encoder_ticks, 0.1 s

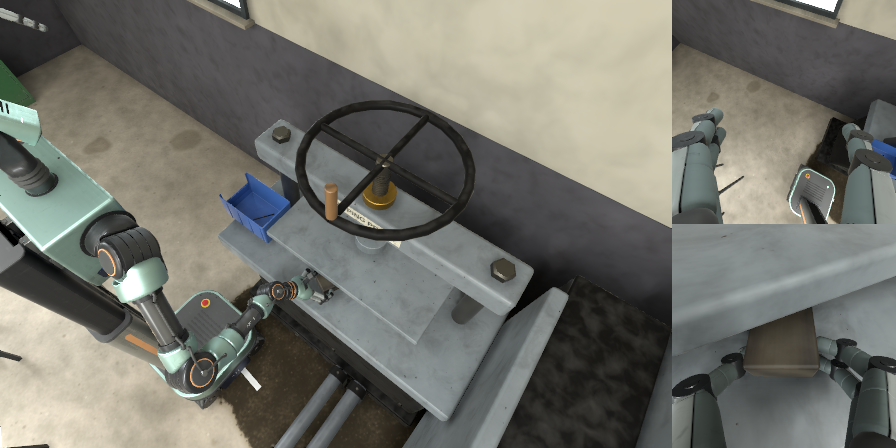R joints -31 41 105 -11 -33 154, 430 -481 24, 72 -28 -63, -37 -93 0, 63, tips 0 -42 145, 12 38 139, -12 38 143. L joints 52 126 113 -67 97 -54, 301 485 682, 57 29 -77, 41 -91 -4, 126, tips 0 75 145, 12 -74 147, -12 -74 147. Torso joints 832. Camera 66 -825 1247, 41 33 -85, 62 -78 0
1698,2514,3237,1924,1668,3795,63,0,-42,145,12,38,139,-12,38,143,2644,3481,3339,1286,3152,1429,126,0,75,145,12,-74,147,-12,-74,147,832

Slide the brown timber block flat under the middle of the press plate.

1732,2557,3169,2072,1773,3636,49,0,-11,138,12,14,133,-12,17,138,2641,3484,3339,1288,3149,1429,126,0,75,145,12,-74,147,-12,-74,147,832
